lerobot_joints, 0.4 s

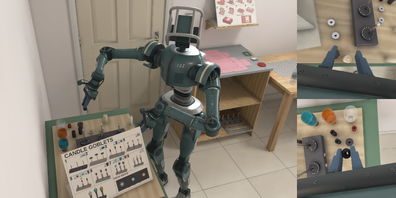R joints 78 61 -82 103 -121 78 66, 542 -342 1039, 43 -18 -89, -37 -93 1, 20. L joints 57 37 -76 121 -140 68 43, 437 25 986, 46 -40 -79, -65 -76 1, 45. Torso joints 485. Base. Camera 1420 933 2115, -63 -54 -56, -67 75 3
{"right_j1.pos": 78.3, "right_j2.pos": 60.6, "right_j3.pos": -81.5, "right_j4.pos": 102.8, "right_j5.pos": -121.5, "right_j6.pos": 78.3, "right_j7.pos": 66.2, "right_grip.pos": 18, "left_j1.pos": 57.1, "left_j2.pos": 36.8, "left_j3.pos": -76.4, "left_j4.pos": 121.3, "left_j5.pos": -140.0, "left_j6.pos": 68.0, "left_j7.pos": 42.8, "left_grip.pos": 41, "t1.pos": 484.7, "forward.pos": 0.0, "left.pos": 0.0, "turn_left.pos": 0.0}

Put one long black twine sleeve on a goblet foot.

{"right_j1.pos": 79.9, "right_j2.pos": 50.7, "right_j3.pos": -81.4, "right_j4.pos": 105.7, "right_j5.pos": -122.6, "right_j6.pos": 82.5, "right_j7.pos": 69.7, "right_grip.pos": 10, "left_j1.pos": 57.1, "left_j2.pos": 36.8, "left_j3.pos": -76.3, "left_j4.pos": 121.3, "left_j5.pos": -139.9, "left_j6.pos": 68.0, "left_j7.pos": 42.8, "left_grip.pos": 41, "t1.pos": 484.5, "forward.pos": 0.0, "left.pos": 0.1, "turn_left.pos": 0.0}
